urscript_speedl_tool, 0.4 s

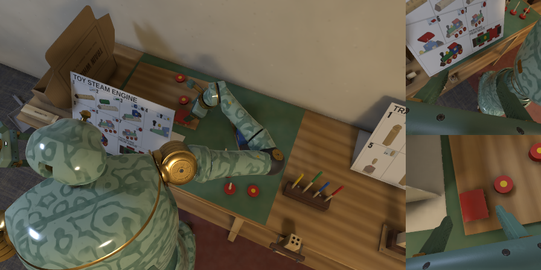R -60 1046 651, -49 85 19, 36 0 93, 76. L -544 913 418, 67 70 24, 34 0 -94, 84. Base. Camera 1131, -1 89 46, 100 1 0

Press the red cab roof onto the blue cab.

speedl(in_tool([0.002, -0.002, 0.013, 0.00, 0.00, 0.00]), a=5) # right
rq_move(80) # right
speedl(in_tool([0.000, 0.000, 0.000, 0.00, 0.00, 0.00]), a=5) # left
rq_move(60) # left
set_base([0.000, 0.000, 0.000])
